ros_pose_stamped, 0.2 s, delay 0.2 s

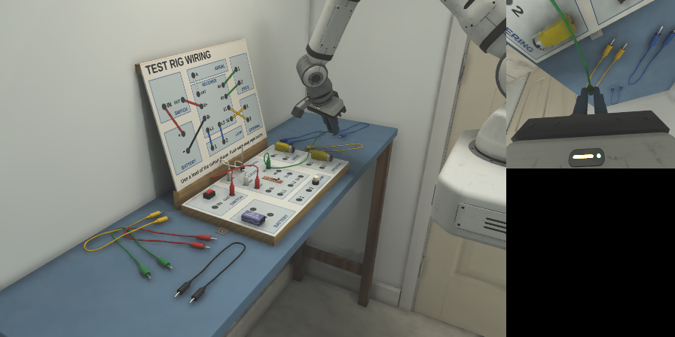R 522 -238 915, -12 -52 -84, 94 -34 8, 11. Base. Camera 91 908 1346, 48 -77 -43, -85 -53 0
pose: {position: {x: 0.5224, y: -0.2382, z: 0.9149}, orientation: {x: 0.791, y: 0.544, z: -0.206, w: 0.190}}
gripper: {position: 0.0105}
base: {forward: 0.0000, left: 0.0000, turn_left: 0.000}

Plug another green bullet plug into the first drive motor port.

pose: {position: {x: 0.5274, y: -0.2337, z: 0.9404}, orientation: {x: 0.840, y: 0.496, z: -0.121, w: 0.187}}
gripper: {position: 0.0001}
base: {forward: 0.0002, left: 0.0000, turn_left: 0.000}
